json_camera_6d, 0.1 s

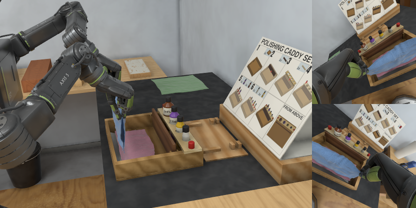R -102 33 966, 4 90 43, 97 -14 20, 0, tips 16 39 126, 18 52 126, 6 45 62, -10 43 56, -22 42 51. L -155 -50 1161, 7 94 34, -97 15 -21, 0, tips 15 -38 125, 16 -53 126, 6 -45 63, -10 -43 56, -22 -42 51. Base. Camera 591, -5 -92 -39
{"right": {"position": [-0.102, 0.033, 0.966], "rotation": [-0.236, -0.414, 0.879, 0.971, -0.136, 0.197], "gripper": 0.000, "thumb": [0.016, 0.039, 0.126], "index": [0.018, 0.052, 0.126], "middle": [0.006, 0.045, 0.062], "ring": [-0.010, 0.043, 0.056], "little": [-0.022, 0.042, 0.051]}, "left": {"position": [-0.155, -0.050, 1.161], "rotation": [0.246, 0.312, -0.918, -0.967, 0.149, -0.208], "gripper": 0.000, "thumb": [0.015, -0.038, 0.125], "index": [0.016, -0.053, 0.126], "middle": [0.006, -0.045, 0.063], "ring": [-0.010, -0.043, 0.056], "little": [-0.022, -0.042, 0.051]}, "base": [0.000, 0.000, 0.000]}

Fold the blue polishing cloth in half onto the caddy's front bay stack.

{"right": {"position": [-0.104, 0.036, 0.967], "rotation": [-0.236, -0.414, 0.879, 0.971, -0.136, 0.197], "gripper": 0.000, "thumb": [0.016, 0.054, 0.121], "index": [0.019, 0.039, 0.121], "middle": [0.006, 0.045, 0.063], "ring": [-0.010, 0.043, 0.056], "little": [-0.021, 0.041, 0.051]}, "left": {"position": [-0.158, -0.045, 1.162], "rotation": [0.246, 0.313, -0.917, -0.967, 0.148, -0.208], "gripper": 0.000, "thumb": [0.016, -0.053, 0.120], "index": [0.019, -0.039, 0.121], "middle": [0.006, -0.045, 0.063], "ring": [-0.010, -0.043, 0.056], "little": [-0.022, -0.042, 0.051]}, "base": [0.000, 0.000, 0.000]}
